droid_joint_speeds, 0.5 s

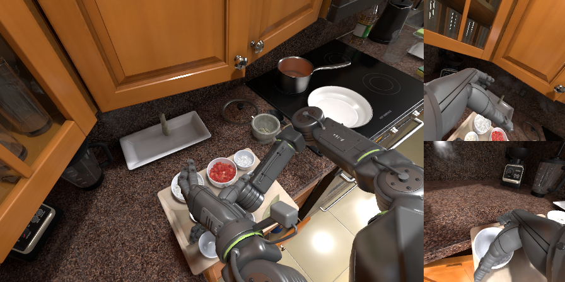R joints 61 52 -91 121 33 -36 87, 444 -51 989, -12 54 -83, 98 21 0, 81, tips 12 -20 98, 17 96 101, 3 95 102, -11 95 99, -23 87 86. L joints 87 26 -54 131 47 -79 129, 421 -76 1397, 16 -90 -40, -99 -14 -8, 81, tips 13 10 103, 18 -89 104, 3 -89 105, -11 -90 102, -24 -88 86. Torso joints 842. Camera 340 115 1752, 26 -56 -79, -93 -37 -4

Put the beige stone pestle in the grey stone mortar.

[0.40, 0.29, 0.09, 0.13, 0.55, -0.05, -0.15, 0.00, 0.002, 0.007, 0.004, 0.000, -0.005, 0.002, 0.000, 0.000, 0.000, 0.000, 0.000, 0.000, -0.002, 0.008, -0.005, 0.00, 0.00, 0.00, 0.00, 0.00, 0.00, 0.00, 0.00, 0.000, 0.000, 0.000, 0.000, 0.000, 0.000, 0.000, 0.000, 0.000, 0.000, 0.000, 0.000, 0.000, 0.000, 0.000, 0.000]
